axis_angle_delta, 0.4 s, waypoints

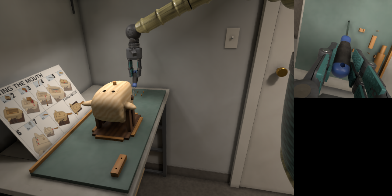R 795 -618 993, -2 10 -100, 99 16 0, 32. Base. Camera 293 342 1329, 37 -83 -42, -92 -39 -4

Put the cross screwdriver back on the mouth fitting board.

position: 0.8 -5.2 -6.9; rotation: -0.99 -0.15 0.01 12.6; gripper: 0.0
base: 0.0 0.0 0.0
